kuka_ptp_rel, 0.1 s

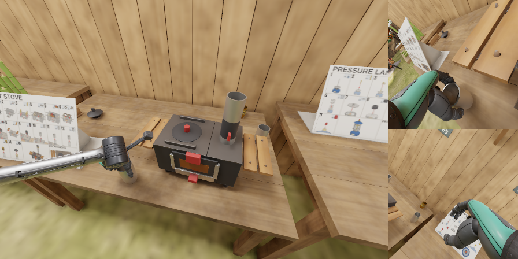R joints 142 118 -72 118 99 -80 1, 360 -497 478, 46 0 -89, 89 1 46, 46, tips 16 16 124, 24 77 126, 6 77 125, -10 40 66, -21 40 59. L joints 89 55 -94 115 39 -90 111, 526 237 73, 1 -1 -100, -71 -71 0, 55, tips 15 -9 125, 23 -82 126, 7 -77 126, -10 -40 66, -22 -39 60. Torso joints 150. Base. Head -3 26. Camera 203 -5 536, 76 -4 -65, -5 -100 1

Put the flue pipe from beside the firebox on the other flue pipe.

R: GRIP(46.2)
L: GRIP(53.1)
L: SET_index({index_x -0.8, index_y 2.0, index_z 0.0})
L: SET_middle({middle_x 0.0, middle_y -4.2, middle_z -0.9})
